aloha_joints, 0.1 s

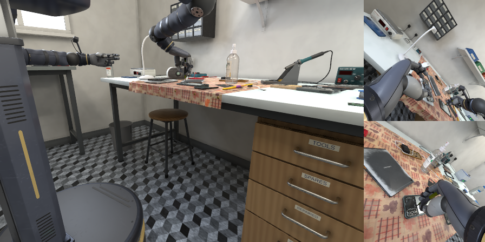R joints 60 31 -88 98 21 -102 117, 549 -188 818, 11 -12 -99, 65 -75 16, 4, tips 14 36 124, 25 56 126, 6 53 125, -10 43 57, -22 41 52. L joints -17 27 7 103 120 -36 -3, 471 229 904, 29 -96 0, -96 -29 0, 35, tips 15 -22 124, 24 -72 125, 6 -72 125, -10 -40 66, -22 -39 59. Torso joints 703. Base. Camera -283 -670 856, 82 49 -29, 52 -86 0
[-0.289, 0.464, 0.121, 1.802, 2.090, -0.632, -0.052, 0.36, 0.015, -0.022, 0.124, 0.024, -0.072, 0.125, 0.006, -0.072, 0.125, -0.010, -0.040, 0.066, -0.022, -0.039, 0.059, 1.044, 0.533, -1.542, 1.707, 0.372, -1.788, 2.050, 0.04, 0.014, 0.036, 0.124, 0.025, 0.056, 0.126, 0.006, 0.053, 0.125, -0.010, 0.043, 0.057, -0.022, 0.041, 0.052, 0.703, 0.000, 0.000, 0.000]

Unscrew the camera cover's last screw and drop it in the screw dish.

[-0.290, 0.464, 0.122, 1.803, 2.091, -0.632, -0.052, 0.36, 0.016, -0.022, 0.124, 0.024, -0.071, 0.125, 0.006, -0.072, 0.125, -0.010, -0.040, 0.066, -0.021, -0.039, 0.059, 1.059, 0.534, -1.558, 1.711, 0.387, -1.786, 2.061, 0.00, 0.014, 0.042, 0.123, 0.023, 0.052, 0.124, 0.006, 0.051, 0.124, -0.010, 0.043, 0.057, -0.021, 0.041, 0.052, 0.703, 0.000, 0.000, 0.000]
